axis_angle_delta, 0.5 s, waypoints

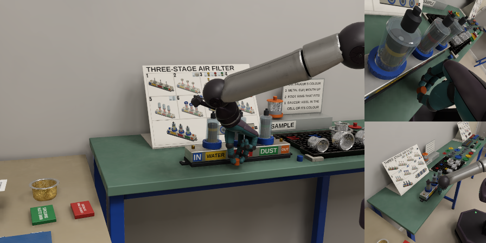R 447 327 32, 0 0 -100, 33 -94 0, 10, tips 15 33 124, 23 58 125, 6 57 125, -10 40 61, -21 40 55. Base. Camera -502 948 409, 88 -41 -23, -42 -91 2

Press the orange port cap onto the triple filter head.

position: -1.3 -11.2 3.1; rotation: 0.00 0.00 1.00 26.4; gripper: 0.0; thumb: 0.1 1.6 -0.5; index: -0.1 -0.8 -0.2; middle: 0.0 -0.8 -0.4; ring: 0.0 0.0 -0.3; little: 0.0 0.1 -0.4
base: 0.0 0.0 0.0
